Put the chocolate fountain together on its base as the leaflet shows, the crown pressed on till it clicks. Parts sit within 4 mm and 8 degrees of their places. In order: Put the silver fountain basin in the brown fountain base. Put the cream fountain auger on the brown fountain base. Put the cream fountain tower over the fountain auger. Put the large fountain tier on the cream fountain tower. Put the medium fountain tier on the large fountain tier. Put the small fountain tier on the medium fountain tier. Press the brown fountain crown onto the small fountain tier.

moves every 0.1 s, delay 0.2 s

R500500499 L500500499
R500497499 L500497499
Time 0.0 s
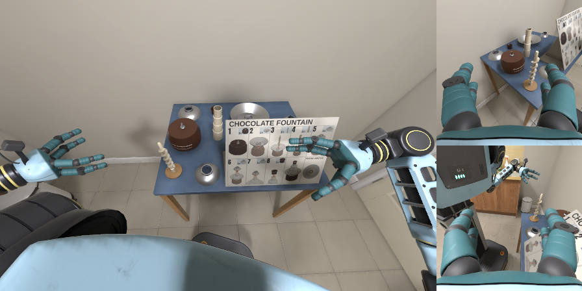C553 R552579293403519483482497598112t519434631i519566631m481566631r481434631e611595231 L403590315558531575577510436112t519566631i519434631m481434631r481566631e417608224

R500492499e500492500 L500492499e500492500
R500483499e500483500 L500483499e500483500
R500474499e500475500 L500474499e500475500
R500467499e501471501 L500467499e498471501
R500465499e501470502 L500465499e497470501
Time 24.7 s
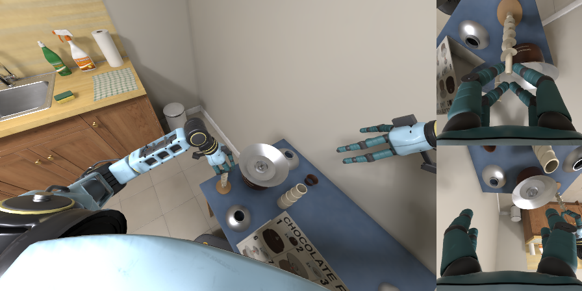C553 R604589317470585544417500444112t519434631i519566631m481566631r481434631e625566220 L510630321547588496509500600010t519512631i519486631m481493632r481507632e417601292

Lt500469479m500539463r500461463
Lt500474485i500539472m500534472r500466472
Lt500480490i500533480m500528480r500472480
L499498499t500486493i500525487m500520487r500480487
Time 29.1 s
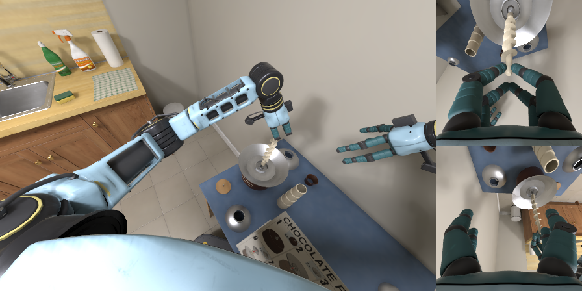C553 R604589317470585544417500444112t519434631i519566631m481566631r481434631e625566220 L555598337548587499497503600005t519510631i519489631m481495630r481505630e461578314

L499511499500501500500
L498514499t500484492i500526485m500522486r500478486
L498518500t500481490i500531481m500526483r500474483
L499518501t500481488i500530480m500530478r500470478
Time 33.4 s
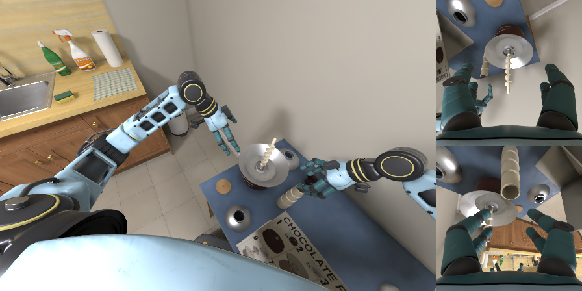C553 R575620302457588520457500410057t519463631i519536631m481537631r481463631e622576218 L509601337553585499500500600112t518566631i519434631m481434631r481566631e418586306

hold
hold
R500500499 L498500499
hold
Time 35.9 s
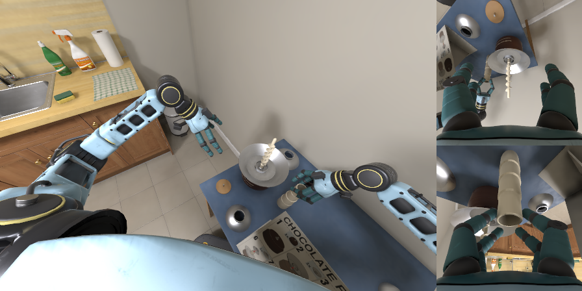C553 R575635302457588521458500409037t519474631i519527631m481518631r481482631e620581217 L497603337553585500501500600112t518566631i519434631m481434631r481566631e408585300

Rm500495500r500505500
Rm500495500r500505500
Rm500495500r500505500
Rm500495500r500505500
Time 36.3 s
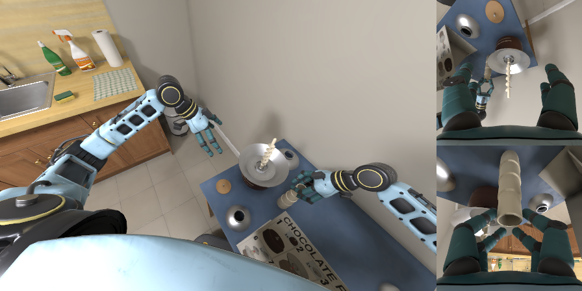C553 R575635302457588521458500409037t519474631i519527631m481512631r481488631e620581217 L497603337553585500501500600112t518566631i519434631m481434631r481566631e408585300

Rm500495500r500505500
Rt500501500i500498500m500499500r500501500
Rt500514496i500479493m500483490r500518490
Rt500526489i500461482m500467476r500533476
Rt500534483i500452470m500460463r500540463
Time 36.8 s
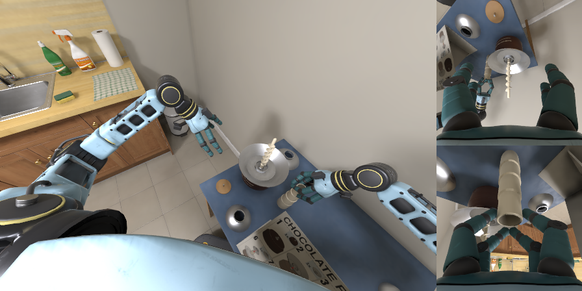C553 R575635302457588521458500409037t519474631i519527631m481507631r481493631e620581217 L497603337553585500501500600112t518566631i519434631m481434631r481566631e408585300

Rt500532484
R500498499i500452469m500461464r500539464
R500496499m500461465
R500485499
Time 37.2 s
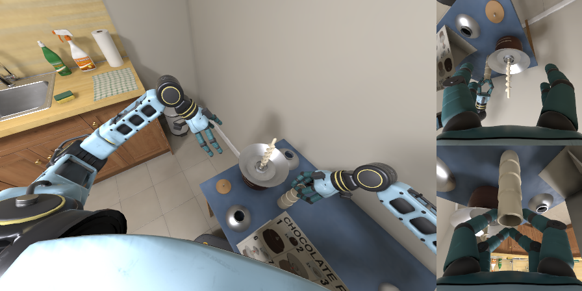C553 R575636302457588520458500409031t519478630i519525631m481504629r481495630e620581217 L497603337553585500501500600112t518566631i519434631m481434631r481566631e408585300

R499474499
R499468499
R499468499
R499477498
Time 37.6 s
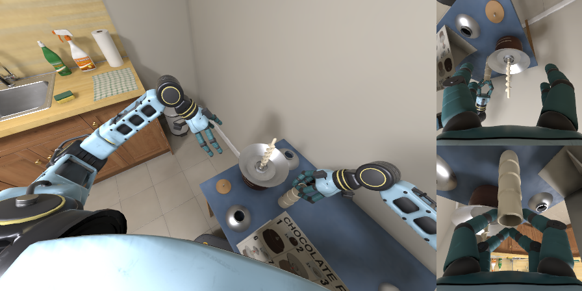C553 R575632302457588521458500409031t519478630i519525631m481504629r481495630e620580217 L497603337553585500501500600112t518566631i519434631m481434631r481566631e407585300

R499486499
hold
hold
hold
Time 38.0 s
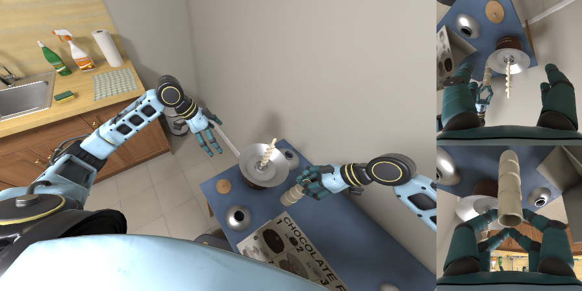C553 R575624302457588521458501409031t519478630i519525631m481504629r481495630e622577217 L497603337553585500501500600112t518566631i519434631m481434631r481566631e408585300

hold
R500485499500501500500
R499469499500503500500
R498449501500505500500
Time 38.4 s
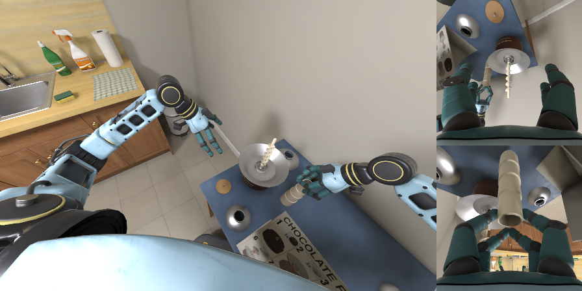C553 R575624302457588521458500409031t519478630i519525631m481504629r481495630e622577217 L497603337553585500501500600112t518566631i519434631m481434631r481566631e407585300

R496435502500507500500
R494427506499507500500
R492424509499508500500
R488424514499508501500
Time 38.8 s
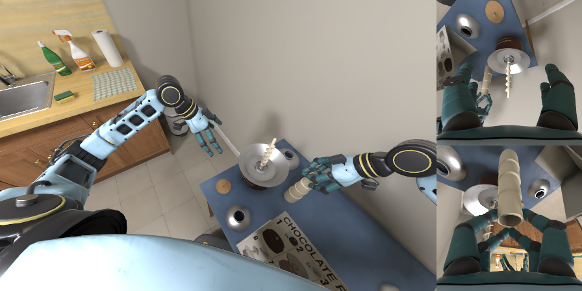C553 R575609303458588523453501412031t519478630i519525631m481504629r481495630e623573218 L497603337553585500501500600112t518566631i519434631m481434631r481566631e407585300

R485425518500508501500
R482427523500508501500
R479428527500507500500e487485569
R476430530500507500500e485471568
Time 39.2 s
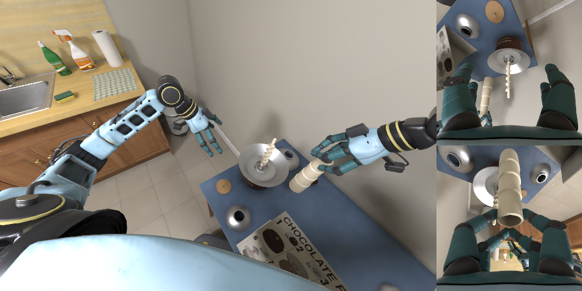C553 R572586307460588526445499417031t519478630i519525631m481504629r481495630e623573230 L497603337553585500501500600112t518566631i519434631m481434631r481566631e407585300

R474432533500507500500e485457561
R473433534500508500500e485448551
R472437536501508500500e481443546
R468450543501509500500e475450543 Le501501500
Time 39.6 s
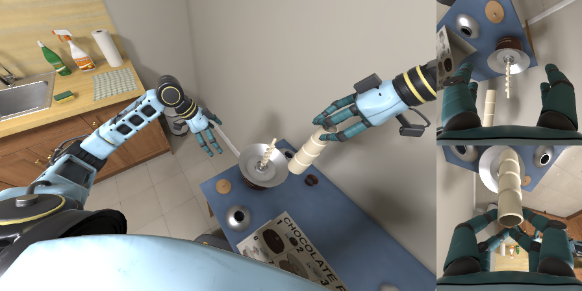C553 R565564317462588528439498421031t519478630i519525631m481504629r481495630e619567250 L497603337553585500501500600112t518566631i519434631m481434631r481566631e407585300

R465467549501509501500e469463541
R467489546501507501500
R474505536502506500500
R484510522
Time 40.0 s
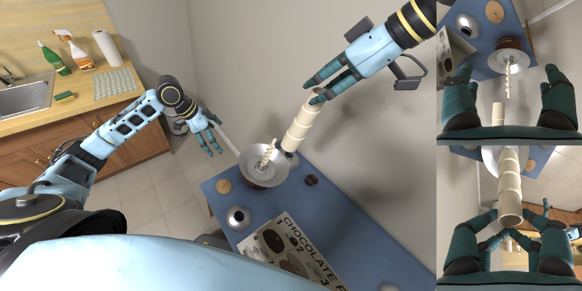C553 R555550331465589530432498427031t519478630i519525631m481504629r481495630e611550265 L497603337553585500501500600112t518566631i519434631m481434631r481566631e408585300

R493508510502502500500
hold
R500501499
hold
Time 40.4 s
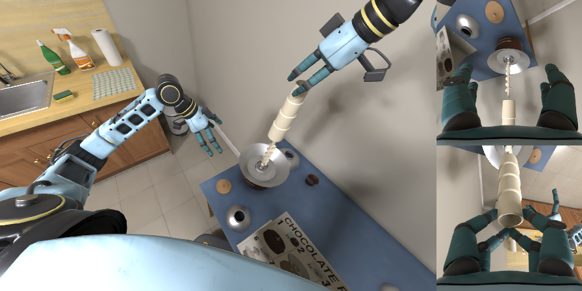C553 R550551338466588532429499429031t519478630i519525631m481504629r481495630e606548271 L497602337553585500501500600112t518566631i519434631m481434631r481566631e408585300

hold
hold
hold
R501504498499500499500
